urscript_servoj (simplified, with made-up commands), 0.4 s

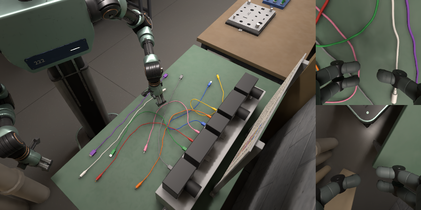R joints -13 15 125 16 -110 -41, 331 -280 88, 0 0 -100, 64 76 0, 21, tips 0 -20 130, 12 18 130, -12 19 131. L joints -33 39 126 28 -85 26, 265 346 46, 5 4 -100, -100 -6 -5, 23, tips 0 21 129, 12 -19 131, -12 -20 131. Torso joints 798. Base. Camera 842 21 954, -50 28 -82, 52 86 -2
right: servoj([-0.2342, 0.2616, 2.1802, 0.2721, -1.9272, -0.7116])
right: rq_move(212)
right: set_thumb([0.000, -0.020, 0.130])
right: set_index([0.012, 0.018, 0.130])
right: set_middle([-0.012, 0.019, 0.131])
left: servoj([-0.5820, 0.6762, 2.2077, 0.4946, -1.4899, 0.4490])
left: rq_move(208)
left: set_thumb([0.000, 0.021, 0.129])
left: set_index([0.012, -0.019, 0.131])
left: set_middle([-0.012, -0.020, 0.131])
set_torso([0.798])
set_base([0.000, 0.000, 0.0000])

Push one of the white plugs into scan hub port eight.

right: set_index([0.012, 0.019, 0.130])
left: servoj([-0.8735, 1.0507, 2.2443, 0.5909, -1.1437, 0.7732])
left: set_index([0.012, -0.020, 0.130])
left: set_middle([-0.012, -0.021, 0.130])
